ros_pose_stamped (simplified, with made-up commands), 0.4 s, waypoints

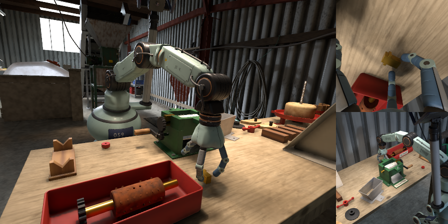R 648 91 31, 1 0 -100, 100 2 1, 100, tips 0 -110 128, 28 16 147, -28 16 147. Base. Camera 996 -246 314, -85 48 -22, 49 87 5
pose: {position: {x: 0.6484, y: 0.0910, z: 0.0307}, orientation: {x: 0.699, y: 0.715, z: 0.004, w: 0.001}}
gripper: {position: 0.1002}
thumb: {thumb_x: 0.0000, thumb_y: -0.1102, thumb_z: 0.1285}
index: {index_x: 0.0281, index_y: 0.0161, index_z: 0.1471}
middle: {middle_x: -0.0277, middle_y: 0.0155, middle_z: 0.1468}
base: {forward: 0.0000, left: 0.0000, turn_left: 0.000}

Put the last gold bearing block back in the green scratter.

pose: {position: {x: 0.6486, y: 0.0911, z: 0.0197}, orientation: {x: 0.700, y: 0.715, z: 0.004, w: 0.001}}
thumb: {thumb_x: 0.0000, thumb_y: -0.1157, thumb_z: 0.1229}
index: {index_x: 0.0278, index_y: 0.0161, index_z: 0.1471}
middle: {middle_x: -0.0279, middle_y: 0.0152, middle_z: 0.1467}
base: {forward: 0.0002, left: -0.0004, turn_left: 0.000}
